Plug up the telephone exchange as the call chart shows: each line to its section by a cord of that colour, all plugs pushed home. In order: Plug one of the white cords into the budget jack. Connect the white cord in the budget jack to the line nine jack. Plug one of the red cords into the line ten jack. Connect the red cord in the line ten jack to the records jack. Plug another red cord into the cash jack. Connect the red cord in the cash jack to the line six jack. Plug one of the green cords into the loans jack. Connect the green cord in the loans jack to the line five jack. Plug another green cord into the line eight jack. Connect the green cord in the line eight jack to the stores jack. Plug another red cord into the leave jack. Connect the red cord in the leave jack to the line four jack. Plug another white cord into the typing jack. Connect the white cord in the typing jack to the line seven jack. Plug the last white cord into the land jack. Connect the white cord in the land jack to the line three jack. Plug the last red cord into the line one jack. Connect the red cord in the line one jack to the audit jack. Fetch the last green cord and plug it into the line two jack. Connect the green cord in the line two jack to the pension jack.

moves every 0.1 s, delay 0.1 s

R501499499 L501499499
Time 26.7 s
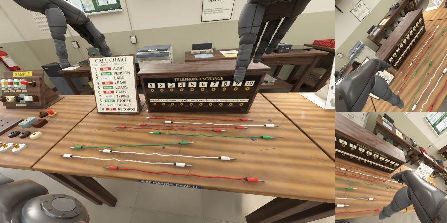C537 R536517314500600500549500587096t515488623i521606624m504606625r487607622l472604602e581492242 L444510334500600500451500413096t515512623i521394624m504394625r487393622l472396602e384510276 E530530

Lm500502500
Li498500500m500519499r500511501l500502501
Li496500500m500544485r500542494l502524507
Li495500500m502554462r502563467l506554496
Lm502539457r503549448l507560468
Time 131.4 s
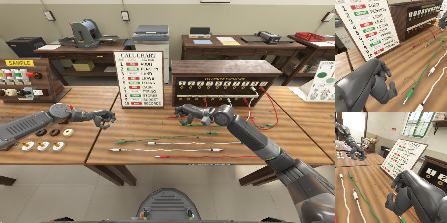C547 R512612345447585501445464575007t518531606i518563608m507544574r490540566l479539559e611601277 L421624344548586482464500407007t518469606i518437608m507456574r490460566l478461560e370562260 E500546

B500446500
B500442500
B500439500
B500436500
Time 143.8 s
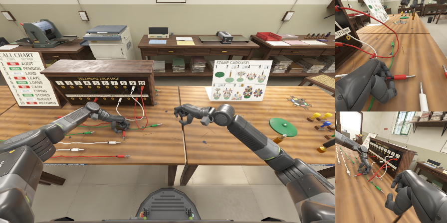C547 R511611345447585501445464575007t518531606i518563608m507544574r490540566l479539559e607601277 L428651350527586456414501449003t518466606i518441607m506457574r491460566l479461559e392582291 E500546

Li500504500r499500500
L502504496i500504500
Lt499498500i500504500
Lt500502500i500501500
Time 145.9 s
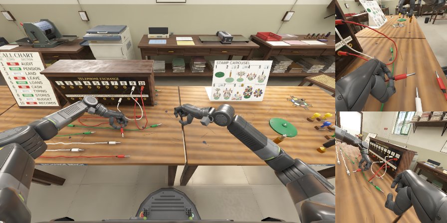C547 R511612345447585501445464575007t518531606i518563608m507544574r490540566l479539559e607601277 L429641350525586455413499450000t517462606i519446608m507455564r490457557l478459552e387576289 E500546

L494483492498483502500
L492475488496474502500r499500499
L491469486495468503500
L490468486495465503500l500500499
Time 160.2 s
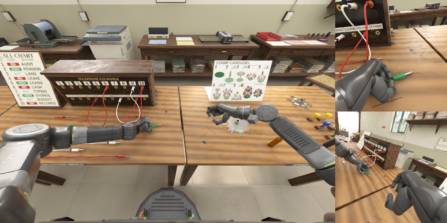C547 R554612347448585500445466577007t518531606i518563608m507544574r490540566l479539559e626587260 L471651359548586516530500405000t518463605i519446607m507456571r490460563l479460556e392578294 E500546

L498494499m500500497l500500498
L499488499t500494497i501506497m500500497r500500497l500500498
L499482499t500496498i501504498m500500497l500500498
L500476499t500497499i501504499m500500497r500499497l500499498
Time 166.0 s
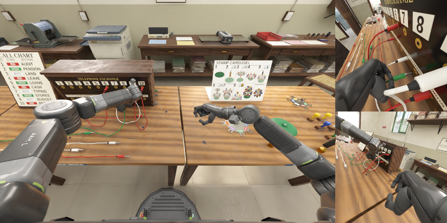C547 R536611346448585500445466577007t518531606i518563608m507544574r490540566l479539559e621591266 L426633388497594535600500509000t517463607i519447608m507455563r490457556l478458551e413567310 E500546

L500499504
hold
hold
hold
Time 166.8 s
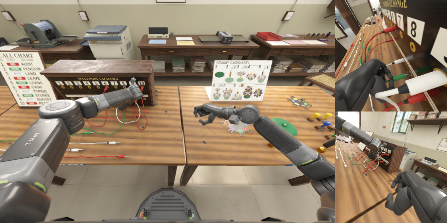C547 R536611346448585500445466577007t518531606i518563608m507544574r490540566l479539559e621591266 L427633392496591540600500509000t517463607i519447608m507455563r490457556l478458551e414568310 E500546

L501498510t502492496i502507496
L501498510t502490495i502509495
L501498511t502489494i501510493
L502497512t501488493i499512492
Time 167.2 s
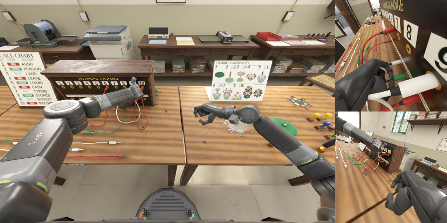C547 R536611346448585500445466577007t518531606i518563608m507544574r490540566l479539559e621591266 L426633395496591542600500510000t518464607i523447609m507455563r490457556l478458551e417569312 E500546

L503497512t501486492
L502497511t502485492i500514491
Lt503486492
hold
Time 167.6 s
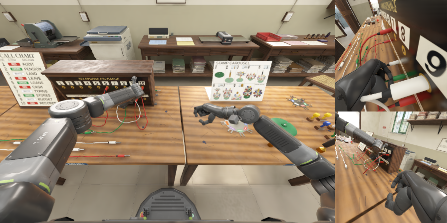C546 R536611346448585501445466576007t518531606i518563608m507544574r490540566l479539559e621591267 L427633398496591542600500510000t516462606i519446608m507455563r490457556l478458551e419569313 E500546

hold
L500500506
L500503503
L500503503e500506499
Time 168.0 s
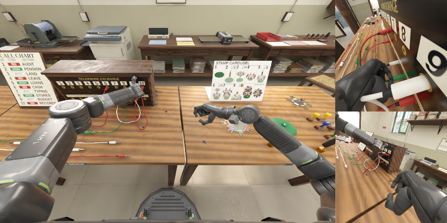C547 R536611346448585501445466576007t518531606i518563608m507544574r490540566l479539559e621591267 L426633397496590543600500510000t516462606i519447608m507455563r490457556l478458551e418569313 E500546

Le502514497
Le503520495
Le505521495
Le506521495
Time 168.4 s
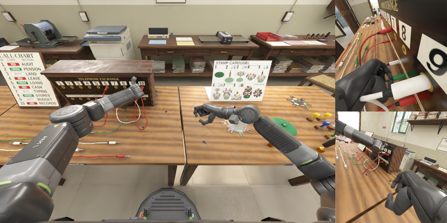C547 R536611346448585500445466577007t518531606i518563608m507544574r490540566l479539559e621591267 L426633397496590543600500509000t516462606i519447608m507455563r490457556l478458551e418576311 E500546

Le507520495
Le509520494
Le511519494
Le512519494
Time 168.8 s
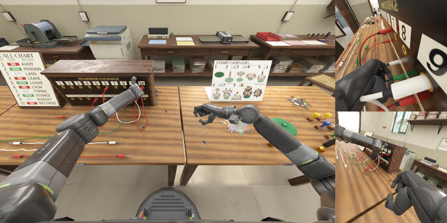C547 R536611346448585501445466577007t518531606i518563608m507544574r490540566l479539559e621591267 L426633397496590543600500509000t516462606i519447608m507455563r490457556l478458551e421584308 E500546

Le513518495
Le514517495
Le516516495
Le517515495
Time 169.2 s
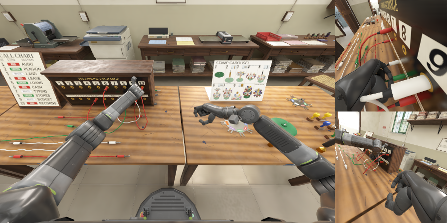C547 R536611346448585500445466577007t518531606i518563608m507544574r490540566l479539559e621591267 L426633397496590543600500509000t516462606i519447608m507455563r490457556l478458551e425591305 E500546

Le518514495
Li502513492e517511496
L500502502t503492495i501507495m500500503r500501502l500501501
L500502501t502500499i500497498m500501506r500501504l501502505
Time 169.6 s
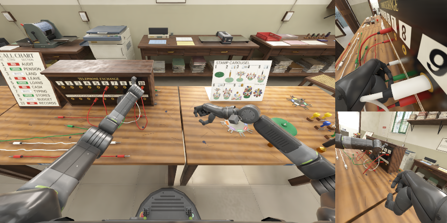C547 R536611346448585500445466577007t518531606i518563608m507544574r490540566l479539559e621591267 L426633397496590543600500509000t516462606i519447608m507455564r490457556l478458551e431596304 E500546

L500501500t502506502i499491500m499501510r500502509l501503506
R498499500 L500499497t502507502i499491501r500501505l501502506
R495500499500501500500 L500494490t501507502m500500505
R491500498499502500500 L499489482t500503499i499498500r500500502
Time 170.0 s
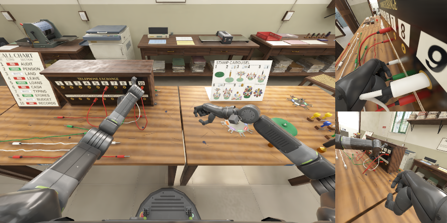C547 R536611346448585500446466577007t518531606i518563608m507544574r490540566l479539559e621591266 L427633395496590542600500509007t518469607i518437608m506457574r490459563l479461558e430597301 E500546

R488501498498504500500 L499487474t500500499l500500501e489516485
R485501498498505500500 L498489466r500500502l500500501e488520480
R483502499498506500500 L499490455
R481503499497506500500 L498489447r500501501
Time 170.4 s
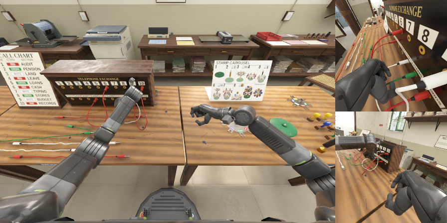C547 R530613346447585501451469581007t518531606i518563608m507544574r490540566l479539559e618593268 L427628382496590543600500509007t518469606i518437608m506457574r490459565l478461559e424606293 E500546

R481503499497506500500 L499490449
R482502499497506500500 L500491456e494520474
R483502500497506500500 L500492460500501500500e519530469
R479504500497507500500 L498492459501508501500e521534459
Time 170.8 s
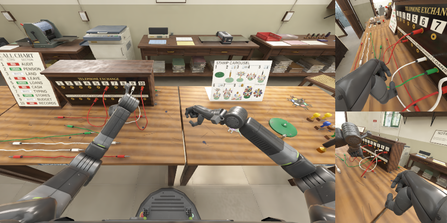C547 R523614346448585502458473587007t518531606i518563608m507544574r490540566l479539559e614598271 L427624363497590543600500508007t518469606i518437608m506457574r490460566l478461559e423616281 E500546

R474505499496509500500 L494491457502516502500e505530451
R470505498495510500500 L491491465504524503500e482518452
R469504499495510500500 L490492476505529503500
R469505500495510500500 L490493486505533503500
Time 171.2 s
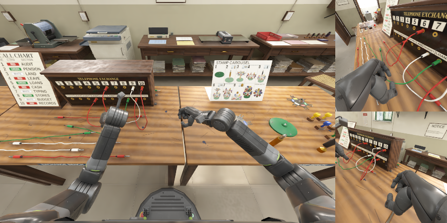C547 R512616346448585503470478593007t518531606i518563608m507544574r490540566l479539559e603606275 L425621349508588547597504477007t518469606i518437608m506457574r490460566l478461559e418624262 E500546

R470506500495510500500 L491494491506535504500
R471506500495510500500 L491494494506536504500e448483456
R471505500495510500500 L491494495506536503500e446474459
R471505500495510500500 L492494497506536503500e447466463
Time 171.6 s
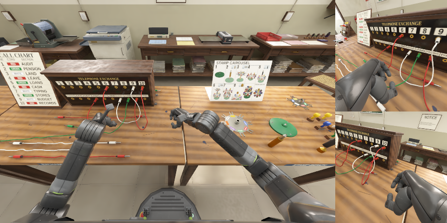C547 R500619346448585504484486598007t518531606i518563608m507544574r490540566l479539559e589614279 L422618346526585545574512433007t518469606i518437608m506457574r490460566l478461559e398618244 E500546

R471505500495510500500 L492495499506536503500
R472505500496510500500 L491495500506536503500
R474506500496510500500e467507507 L491495501506536502500
R478505500496508500500 L492494502506532502500
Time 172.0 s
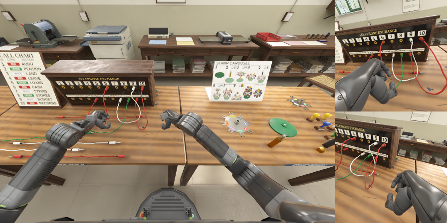C547 R488621346449586506498492600007t518531606i518563608m507544574r490540566l479539559e574618281 L420617345543584533529521407007t518469606i518437608m506457574r490460566l478461559e378598235 E500546

R484503501497506500500 L493494502505527501500
R486502500498505500500 L493496502504524502500e479458508
R488502500498505500500 L492496502504523502500e495489509
R488502500498504500500 L494496502505525502500
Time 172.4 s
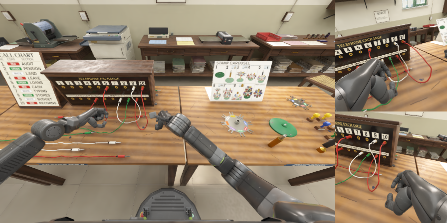C547 R481623345449586507507496600007t518531606i518563608m507544574r490540566l479539559e566619282 L417615345550584521494528404007t518469606i518437608m506457574r490460566l478461559e369582237 E500546

R489501500498504500500 L496495501505526502500
R490501500498504500500 L496494501505528502500
R491501500498504500500 L497495501505527502500
R493501500 L498495501504522502500
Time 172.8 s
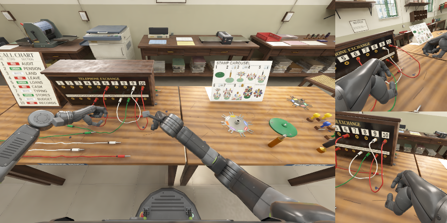C547 R477624345450586507512499599007t518531606i518563608m507544574r490540566l479539559e560619283 L415613345554584507458534415007t518469606i518437608m506457574r490460566l478461559e373590246 E500546

R495501500499502501500 L499497500503515502500
L500497500502508501500
R500499499 L501499499
hold
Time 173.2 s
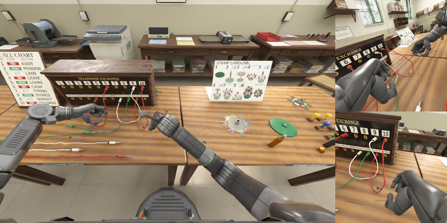C547 R475624345449586507514500599007t518531606i518563608m507544574r490540566l479539559e558619282 L415613345553585502446535424007t518469606i518437608m506457574r490460566l478461559e375591251 E500546

hold
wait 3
R502500500 L502499500
R503500500
hold
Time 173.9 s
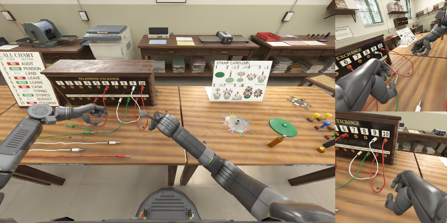C547 R475624346449586507514500599007t518531606i518563608m507544574r490540566l479539559e559619282 L415613345553585502446535423007t518469606i518437608m506457574r490460566l478461559e375591251 E500546

hold
hold
hold
B500503500
B500508500
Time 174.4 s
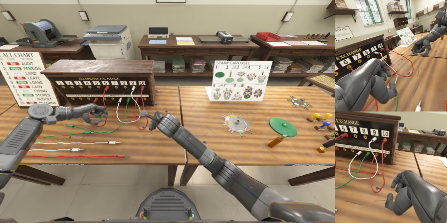C547 R476624346449586507514500599007t518531606i518563608m507544574r490540566l479539559e558619282 L415613345553585502446535423007t518469606i518437608m506457574r490460566l478461559e375591251 E500546

B500514500
B500520500
B500526500
B500531500
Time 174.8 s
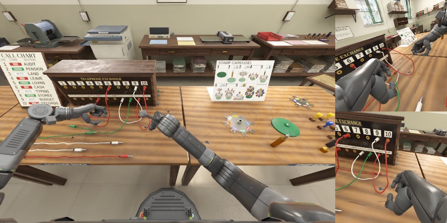C547 R475624346449586507514500599007t518531606i518563608m507544574r490540566l479539559e556619282 L414613345553585502446535423007t518469606i518437608m506457574r490460566l478461559e372591251 E500546

B500535500
B499540500
B499544500
B500547500
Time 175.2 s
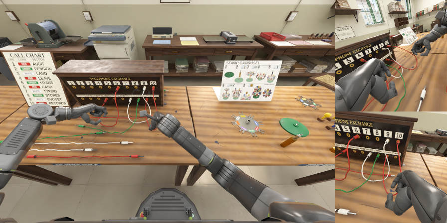C547 R475624345449586507514500599007t518531606i518563608m507544574r490540566l479539559e555619282 L414613345553585502446535423007t518469606i518437608m506457574r490460566l478461559e372591251 E500546

B500551501
B500554501
B499557500
B499559500
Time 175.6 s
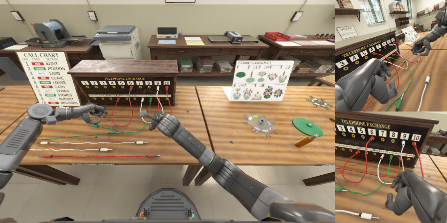C547 R475624346449586507514500599007t518531606i518563608m507544574r490540566l479539559e555619282 L415613345553585502446535423007t518469606i518437608m506457574r490460566l478461559e372591251 E500546

B500561500
B500563500
B500563500
B500563500
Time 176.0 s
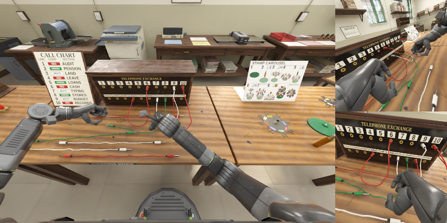C547 R476624346449586507514500599007t518531606i518563608m507544574r490540566l479539559e555619282 L415613345553585502446535423007t518469606i518437608m506457574r490460566l478461559e371591251 E500546

B500562500
R502499500500500500500 B499562500
B499560500
B499558501
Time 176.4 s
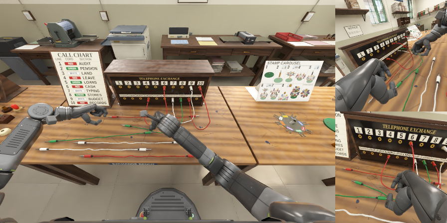C547 R476624346450586507514500599007t518531606i518563608m507544574r490540566l479539559e556619282 L415613345553585502446535423007t518469606i518437608m506457574r490460566l478461559e372591251 E500546

B500557501
B500554500
B500550500
B499546500
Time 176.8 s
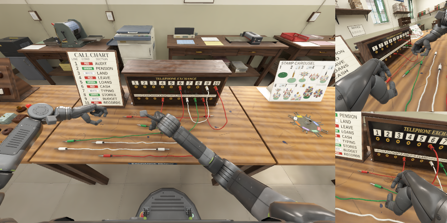C547 R476624346450586507514500599007t518531606i518563608m507544574r490540566l479539559e557619282 L415613345553585502446535423007t518469606i518437608m506457574r490460566l478461559e373591251 E500546

B499542500
B500538500
B500533500
B500528500
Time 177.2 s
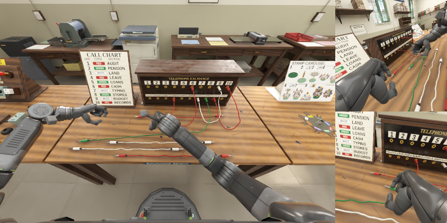C547 R476624346450586507514500599007t518531606i518563608m507544574r490540566l479539559e558619283 L415613345553585502446535423007t518469606i518437608m506457574r490460566l478461559e374591251 E500546

B500524500
B500518500
B500512500
B500507500
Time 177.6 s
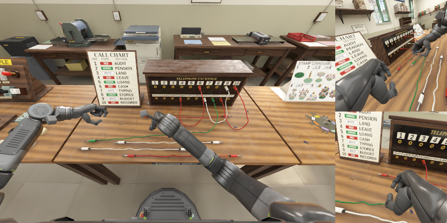C547 R476624346450586507514500599007t518531606i518563608m507544574r490540566l479539559e559619282 L416613345553585502446535423007t518469606i518437608m506457574r490460566l478461559e375591251 E500546

hold
hold
hold
hold
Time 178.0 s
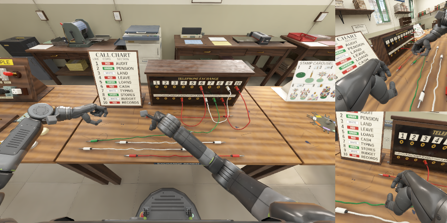C547 R476624346449586507514500599007t518531606i518563608m507544574r490540566l479539559e559619282 L415613345553585502446535423007t518469606i518437608m506457574r490460566l478461559e375591251 E500546

hold
R503507506
R507515513
R515524519
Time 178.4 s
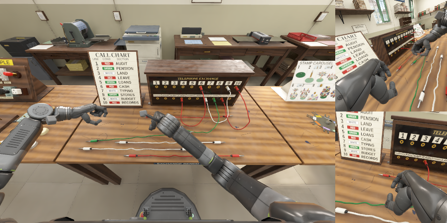C547 R476626347450586507514500599007t518531606i518563608m507544574r490540566l479539559e560619282 L415613345553585502446535423007t518469606i518437608m506457574r490460566l478461559e375591251 E500546

R523527521
R538526517
R549522511
R549516505e539498488
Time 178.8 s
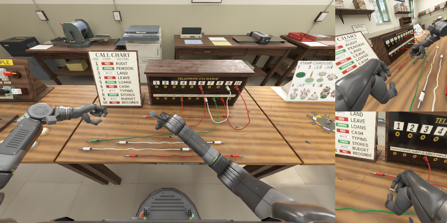C547 R488637355450586507514500599007t518531606i518563608m507544574r490540566l479539559e571620279 L415613345553585502446535423007t518469606i518437608m506457574r490460566l478461559e375591251 E500546

R543511502
R532507500
R521505500
R510502500
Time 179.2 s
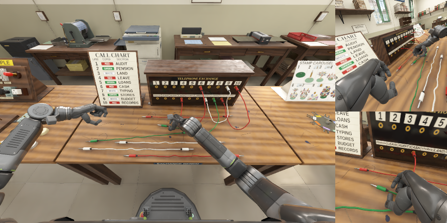C547 R503642357449586507514500599007t518531606i518563608m507544574r490540566l479539559e581619275 L415613345553585502446535423007t518469606i518437608m506457574r490460566l478461559e375591251 E500546

hold
R501499500
hold
hold
R492506505500501500500
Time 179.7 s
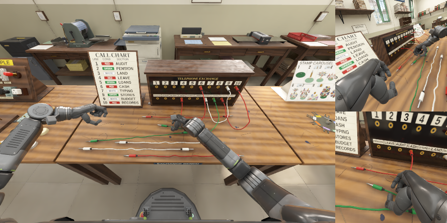C547 R505642357449586507514500599007t518531606i518563608m507544574r490540566l479539559e582619275 L415613345553585502446535423007t518469606i518437608m506457574r490460566l478461559e375591251 E500546

R485512509500502499500
R483516509
R488515507500501500500
R495515504
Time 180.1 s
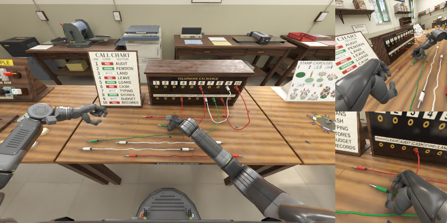C547 R499648360450586508516500599007t518531606i518563608m507544574r490540566l479539559e575620277 L415613345553585502446535423007t518469606i518437608m506457574r490460566l478461559e375591251 E500546

R499513501
R501508499
hold
hold
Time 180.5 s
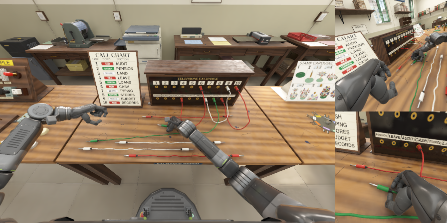C547 R498651361450586508516500599007t518531606i518562607m507544574r490540566l479539559e574621276 L415613345553585502446535423007t518469606i518437608m506457574r490460566l478461559e375591251 E500546

Rt500502500i500498500
Rt499504500i500496500
Ri500496500
Rt499503501i500496501
Rt500502501i501496501
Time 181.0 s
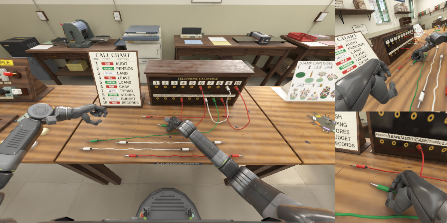C547 R498651361450586508516500599001t518535606i518559608m507544574r490540566l479539559e574621276 L415613345553585502446535423007t518469606i518437608m506457574r490460566l478461559e375591251 E500546

Rt500502500i501495500
Rt500502500i501495500
Rt500498500i499500500
Rt500502498i500497498m500500499r500500499
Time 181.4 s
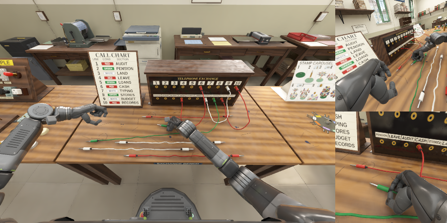C547 R498651361450586508516500599000t518536606i519555608m507544574r490540566l479539559e574621276 L415613345553585502446535423007t518469606i518437608m506457574r490460566l478461559e375591251 E500546

Rt500506497i501494496m500500497r500500497l501501498
Rt500509496i501492496
R502498499m500500497r500500497l501500497
R502494499m500500497r500500497l500500498
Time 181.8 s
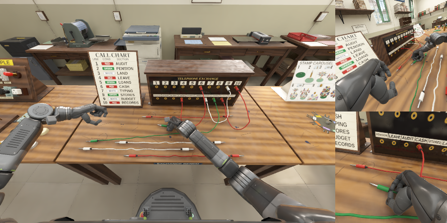C547 R498651361450586508516500599000t518537605i519554607m507544571r490540563l479539557e574621276 L415613345553585502446535423007t518469606i518437608m506457574r490460566l478461559e375591251 E500546

R501488500t500506497m500500497r500500497l500500498
R500482500t500504498i501496498m500500497r500500497l500500498
R501477499t500503499m500500497r500500497l500501498e503495508
R501475499i501496499m500500497l500501498e504494509
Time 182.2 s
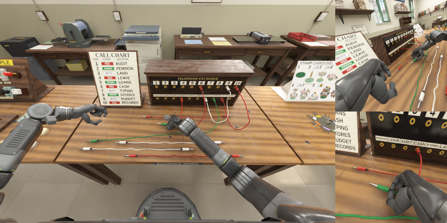C547 R498645360450586508516500599000t518536606i519554607m507544567r490540560l479540554e575620278 L415613345553585502446535423007t518469606i518437608m506457574r490460566l478461559e375591251 E500546

R501483500r500501498l500501498
Rm500501498
R501498500
Rt500505498r499501499
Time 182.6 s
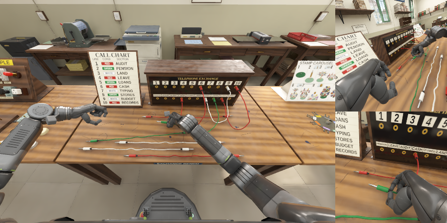C547 R498641360450586508516500599000t518536606i519553608m507545564r491541558l479541552e575619279 L415613345553585502446535423007t518469606i518437608m506457574r490460566l478461559e375591251 E500546

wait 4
R500499500
hold
hold
hold
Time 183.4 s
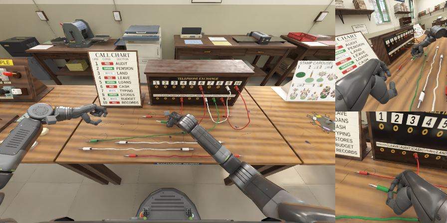C547 R498641361450586508516500599000t518536607i519553608m507545564r490542557l478541552e575619280 L415613345553585502446535423007t518469606i518437608m506457574r490460566l478461559e375591251 E500546

R504490492498505501500t500506497i501494497r500501500l500501500 L504498499
R508480483495511502500t500507497i501493496r500501499l500501499 L507498500
R512468474492518504500m500500499 L509498500
R515462470490523505500t501508496i501492496 L511498499
